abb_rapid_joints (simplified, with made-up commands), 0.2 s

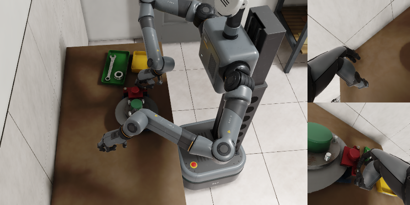R joints 88 54 -96 126 -127 88 -54, 418 -100 89, 0 0 -100, 86 -50 0, 3, tips 17 31 107, 25 59 109, 6 44 65, -13 41 57. L joints 37 63 -36 108 51 -67 38, 635 257 162, 0 0 -100, -99 15 0, 75, tips 17 -1 124, 28 -92 125, 6 -93 125, -13 -40 67. Torso joints 628. Base. Camera 638 984 1426, -15 -58 -80, -97 23 1
T_ROB_R: MoveAbsJ [88.2,54.5,-96.0,126.3,-126.6,88.4,-53.9], v10, fine, tool0;
T_ROB_R: g_MoveTo 3.3;
T_ROB_R: Set_thumb [17.2,31.5,107.1];
T_ROB_R: Set_index [25.0,58.7,109.3];
T_ROB_R: Set_middle [5.6,43.9,64.7];
T_ROB_R: Set_ring [-13.4,41.4,57.5];
T_ROB_L: MoveAbsJ [36.7,63.2,-36.0,108.1,50.8,-66.6,37.7], v10, fine, tool0;
T_ROB_L: g_MoveTo 74.8;
T_ROB_L: Set_thumb [17.0,-1.2,124.0];
T_ROB_L: Set_index [27.7,-92.4,125.1];
T_ROB_L: Set_middle [5.6,-92.6,124.6];
T_ROB_L: Set_ring [-13.1,-40.2,66.7];
Set_torso [627.6];
Set_base [0.0,0.0,0.0];

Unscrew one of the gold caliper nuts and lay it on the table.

T_ROB_R: MoveAbsJ [88.2,54.4,-96.0,126.4,-126.5,88.6,-53.8], v10, fine, tool0;
T_ROB_R: g_MoveTo 4.1;
T_ROB_R: Set_thumb [17.2,30.0,107.1];
T_ROB_R: Set_index [25.0,59.7,109.3];
T_ROB_R: Set_middle [5.6,43.9,65.5];
T_ROB_R: Set_ring [-13.4,41.5,58.3];
T_ROB_L: MoveAbsJ [36.7,63.3,-35.9,108.2,50.8,-66.6,37.7], v10, fine, tool0;
T_ROB_L: g_MoveTo 75.2;
T_ROB_L: Set_thumb [17.1,-0.9,124.0];
T_ROB_L: Set_index [27.6,-92.6,125.0];
T_ROB_L: Set_middle [5.6,-92.8,124.6];
T_ROB_L: Set_ring [-13.1,-40.2,66.8];
